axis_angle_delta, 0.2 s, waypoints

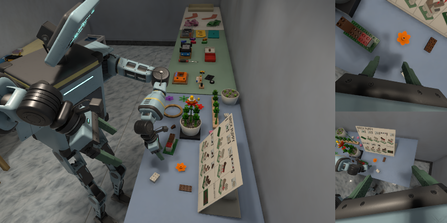R 528 -245 1325, 40 41 -82, 71 -70 0, 110. L 453 102 880, 29 20 -94, 58 -81 1, 63. Base. Camera 855 -510 1753, -39 67 -63, 88 47 -3

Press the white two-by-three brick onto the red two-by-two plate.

right position: -0.1 0.0 0.1; rotation: 0.26 -0.15 -0.95 0.8
left position: 1.0 -4.0 -1.0; rotation: 0.04 -0.09 -0.99 17.1
base: 0.0 0.0 0.0
